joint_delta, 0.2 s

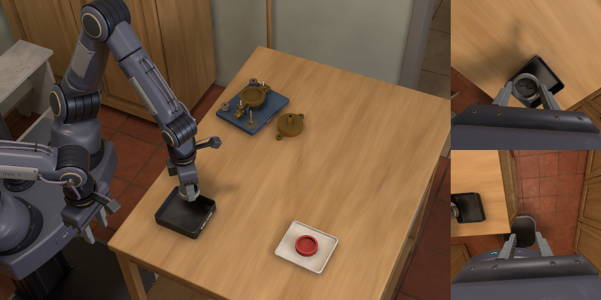R joints -22 10 4 108 -20 71 34, 364 -129 238, 0 0 -100, 0 -100 0, 40. L joints -27 31 -22 111 -13 43 58, 422 164 89, 0 0 -100, 66 -75 0, 57. Torso joints 509. Base. Camera 1070 -698 1408, -35 57 -74, 89 46 -6

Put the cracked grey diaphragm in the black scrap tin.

L463528504489513499556498 B500500500
